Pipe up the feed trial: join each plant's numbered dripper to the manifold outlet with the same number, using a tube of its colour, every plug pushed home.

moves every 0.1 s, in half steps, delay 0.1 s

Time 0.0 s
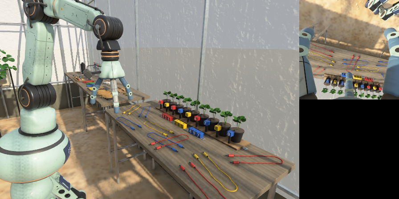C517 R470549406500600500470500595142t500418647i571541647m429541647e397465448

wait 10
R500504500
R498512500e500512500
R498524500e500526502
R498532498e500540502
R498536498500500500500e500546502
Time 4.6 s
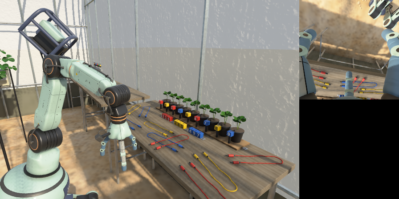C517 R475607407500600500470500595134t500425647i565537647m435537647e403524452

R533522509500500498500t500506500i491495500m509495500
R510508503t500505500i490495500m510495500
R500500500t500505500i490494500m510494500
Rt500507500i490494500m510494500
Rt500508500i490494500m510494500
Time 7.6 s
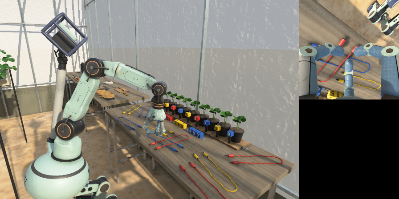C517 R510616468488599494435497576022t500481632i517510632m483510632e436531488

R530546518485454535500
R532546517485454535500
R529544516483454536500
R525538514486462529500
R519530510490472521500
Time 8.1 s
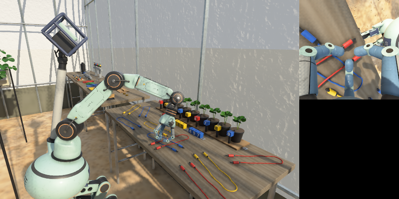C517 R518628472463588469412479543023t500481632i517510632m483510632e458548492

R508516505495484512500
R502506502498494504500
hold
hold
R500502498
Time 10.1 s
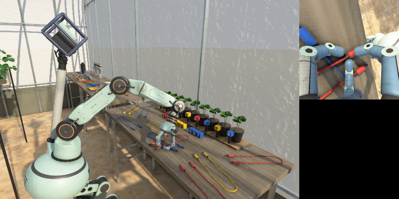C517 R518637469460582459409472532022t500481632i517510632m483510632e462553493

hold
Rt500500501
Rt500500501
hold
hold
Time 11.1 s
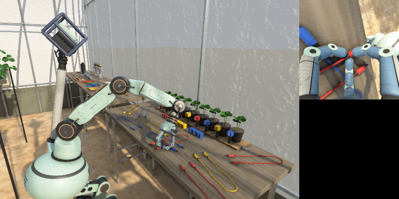C517 R518637469460582459409472531013t500486632i513508633m487508633e462553493

Ri500499500m500499500
Rt500504500i500500499m500500499
R500502498t500505500
R500494498t500500499i498499499m503498498
R500484500t500502498i494497497m506496496
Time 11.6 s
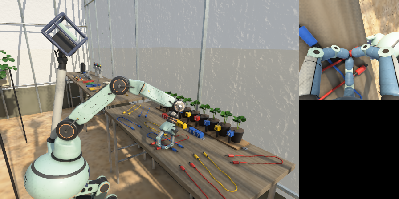C517 R518637469460582459409471531008t500492633i512507633m488507633e462553494

R500476500t500503497i492496496m509495495
R500472500t500503498i494497497m506496497
R500472500t500504497m507496496
R500474500
R500484500i498499499
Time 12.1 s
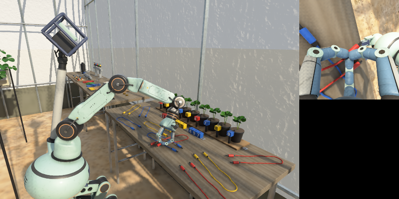C517 R518630469460582459409472531002t500491633i506504629m491506632e461551493

Rt500504497
hold
hold
hold
hold
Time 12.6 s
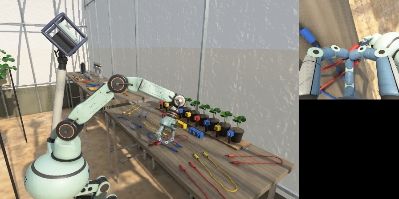C517 R518629469460582459409471531002t500491632i506504629m491506632e460551493

R502478502500502498500t500508495i494496496m510493492
R506450503500502496500t500510493i491494493m514491489
R517422511499506484500t500511492i491494493m514491488
R528404520498514472500t500511492i490494493m515490488
R534394527499520464500t500512492i490494492m515490487
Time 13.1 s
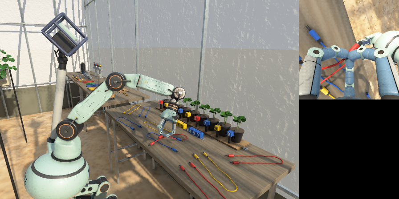C517 R520616471466585460408480535001t500491632i505503629m492506633e458548493

R537392533500522458500t500512491i489493491m516489486
R537388537502524452500t500513490i488493490m517489485
R531386537504524451500t500514489i487492489m517488484
R525386536506526453500m518488483
R521386536510526453500t500515488i486491487m519487482
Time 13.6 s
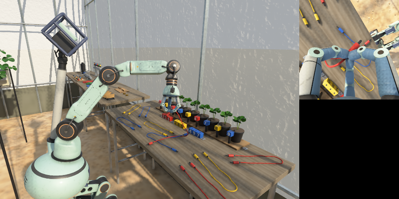C517 R530586480496594465418516554000t500492633i505504630m492506633e449540494

R515382537512526453500t500514489i487491488m518488483
R507382536514524455500t500515488i485491487m519487481
R501382536516522456500t500516487i484490486m520486480
R495380533518522458500t500517487i484490485m521486479
R489384531519522460500t500517486i483490484m521486478
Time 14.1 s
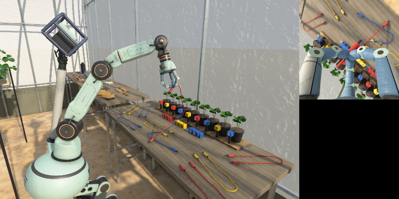C517 R534553490529592474445538575000t500492633i505504630m492506633e439533495

R482384530521522460500t500518485i483489483m522485477
R474384528523520462500i482489482m523485476
R470386527523516464500t500519484m523485475
R472404523522514470500t500516487i485490486m520486480
R477430516516510477500t500515489i486491488m519487482
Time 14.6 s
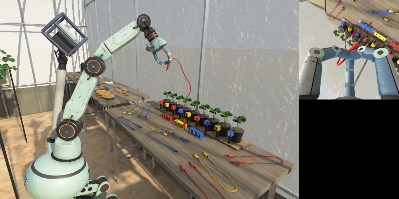C517 R528521498557581484475536590000t500492633i505504630m492507634e430528495

R487460509509506487500t500517486i484490485m521486479
R496488502504502496500t500518484i482488482m523485476
Rt500515488i485490487m519487481
hold
hold
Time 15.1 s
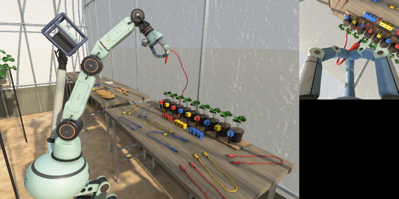C517 R526514500563577486481532593000t500492633i505504630m492507634e426527495

hold
R500500500
hold
hold
hold
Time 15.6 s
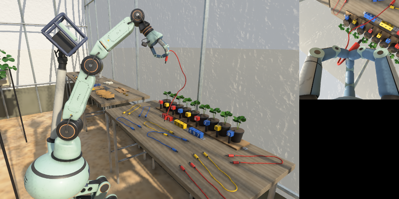C517 R526514500563577486481532593000t500492633i505504630m492507634e426527495

hold
hold
hold
hold
hold
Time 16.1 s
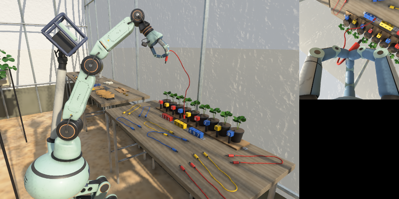C517 R526514500563577486481532593000t500492633i505504630m492507634e426527495

hold
hold
hold
hold
hold
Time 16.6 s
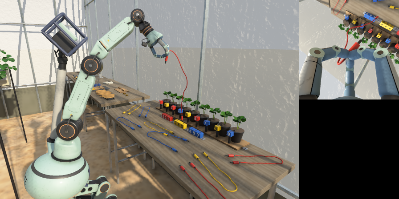C517 R526514500563577486481532593000t500492633i505504630m492507634e426527495

hold
hold
hold
hold
hold
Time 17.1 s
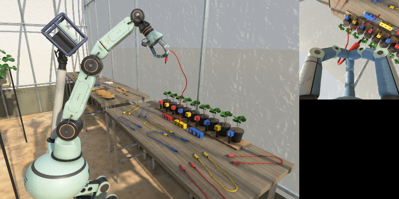C517 R526514500563577486481532593000t500492633i505504630m492507634e426527495

hold
hold
hold
hold
hold
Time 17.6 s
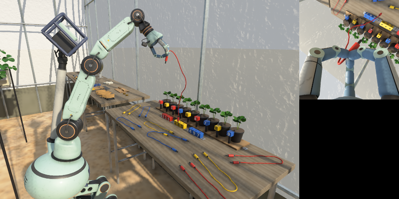C517 R526514500563577486481532593000t500492633i505504630m492507634e426527495

hold
hold
hold
hold
hold
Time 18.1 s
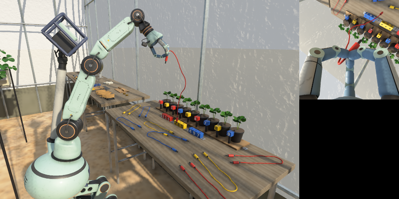C517 R526514500563577486481532593000t500492633i505504630m492507634e426527495

hold
hold
hold
hold
hold
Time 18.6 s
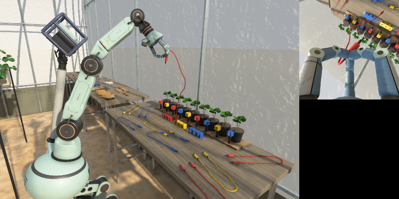C517 R526514500563577486481532593000t500492633i505504630m492507634e426527495

hold
hold
hold
hold
hold
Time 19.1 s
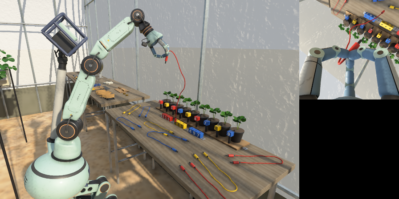C517 R526514500563577486481532593000t500492633i505504630m492507634e426527495

hold
hold
hold
hold
hold
